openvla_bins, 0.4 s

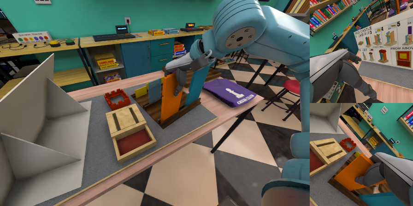R 65 -44 368, -1 75 67, -61 -53 59, 8, tips 15 35 125, 21 57 126, 4 58 125. L -555 50 153, 11 73 67, -29 67 -68, 96, tips 15 12 123, 21 -106 124, 4 -106 125. Base. Head -28 42. Camera 1142, 0 -74 -67

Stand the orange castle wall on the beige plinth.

128 123 123 128 128 128 0 129 133 126 128 124 126 128 125 127 128 128 128 128 128 128 255 128 128 128 128 128 128 128 128 128 128 128 128 128 128
